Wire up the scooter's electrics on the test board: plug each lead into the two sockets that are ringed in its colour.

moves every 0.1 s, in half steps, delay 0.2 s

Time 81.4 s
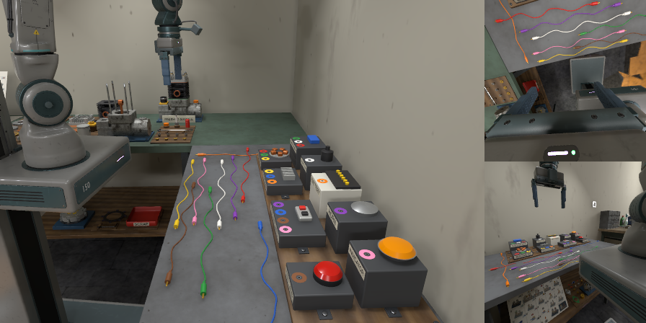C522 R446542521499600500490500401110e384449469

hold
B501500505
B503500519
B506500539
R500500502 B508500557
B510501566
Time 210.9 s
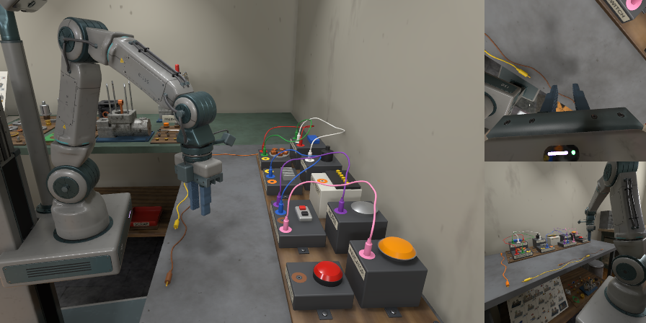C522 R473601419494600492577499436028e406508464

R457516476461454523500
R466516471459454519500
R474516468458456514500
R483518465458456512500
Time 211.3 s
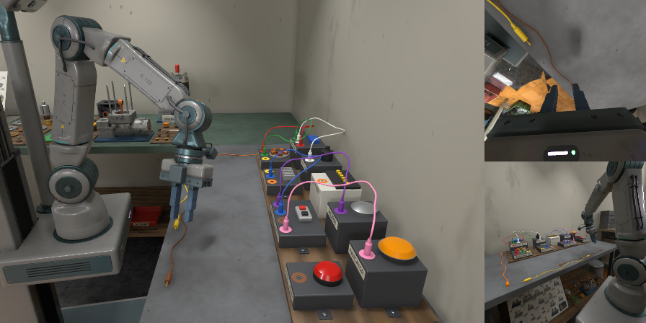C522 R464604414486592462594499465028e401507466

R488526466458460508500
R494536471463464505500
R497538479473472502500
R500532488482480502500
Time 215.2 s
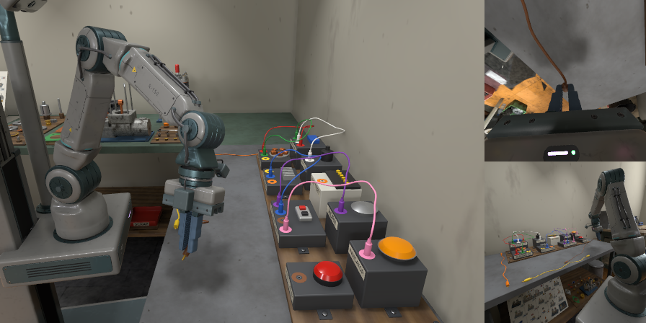C522 R477602386489597481586500448010e423516453

R553494485535546468500
R553492485531546464500
R553490485527546461500
R553486485524546459500
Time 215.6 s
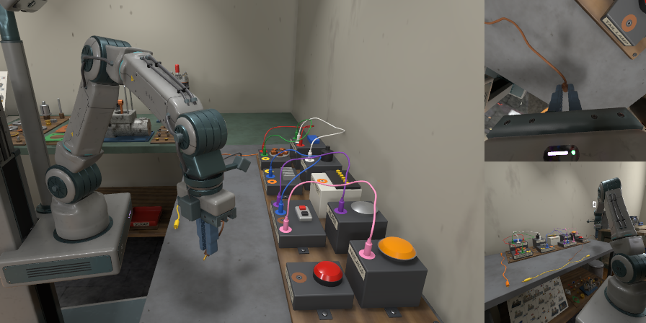C522 R488601383507600506565500424010e427520443

R554484485522544459500
R560482486518544456500
R578486488514544456500
R598496493510544455500
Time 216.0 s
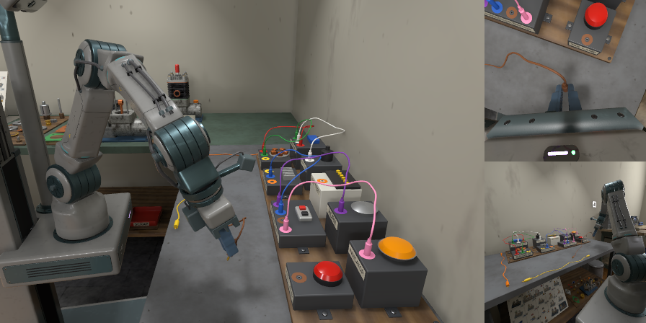C522 R499598380538591516538500407010e424520439

R611514499507538463500
R607528502504530470500
R580536505501518480500
R546534502499508490500
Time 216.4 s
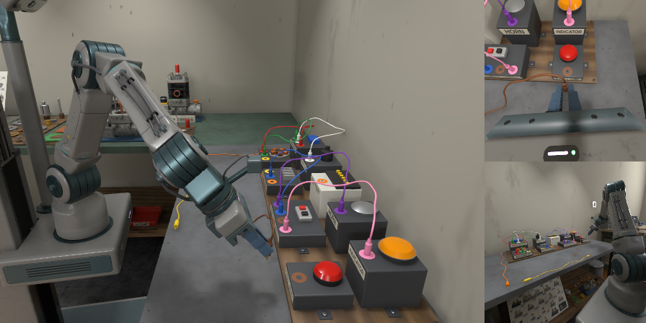C522 R518598379565576507510500400010e427522437

R518520500
hold
R500502502500500500500
hold
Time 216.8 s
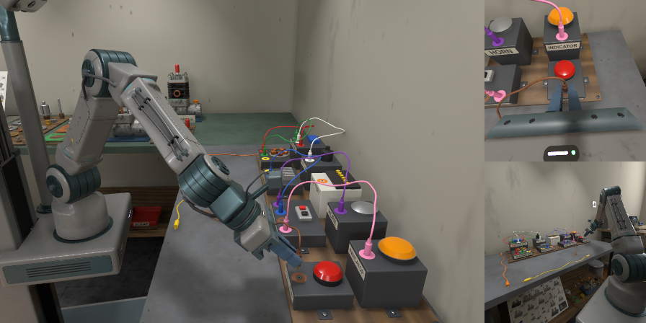C522 R527604379570571503504500400010e430525436

hold
hold
R504508501500500498500
R506516501501500496500
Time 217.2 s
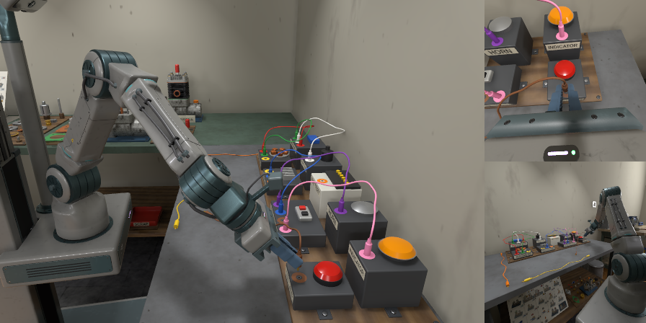C522 R527604379570571503504500400010e430525436

R504520501
R502516500
R500514500
R500516500
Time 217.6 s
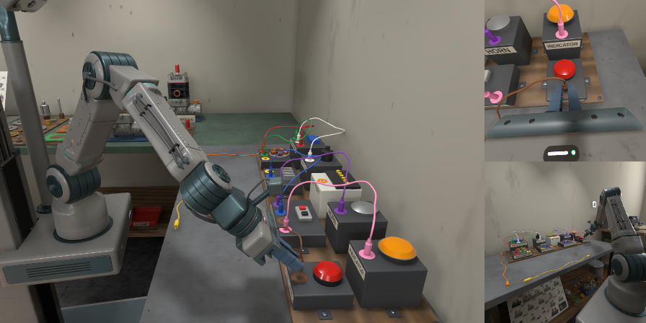C522 R528607379571570503504500400010e431526434

R500516500
R500518500
R500524500
R500526500
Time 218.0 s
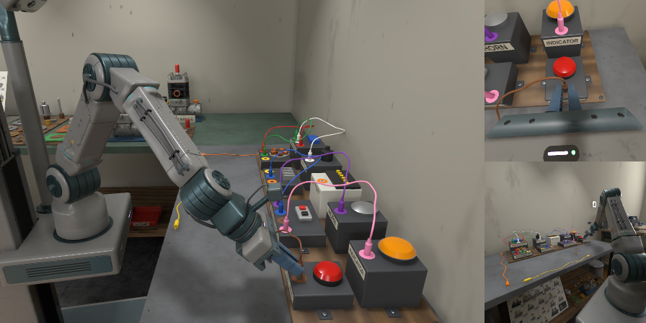C522 R528609379572569503504500400010e431526433

R500530500
R502534500
R502532500
hold
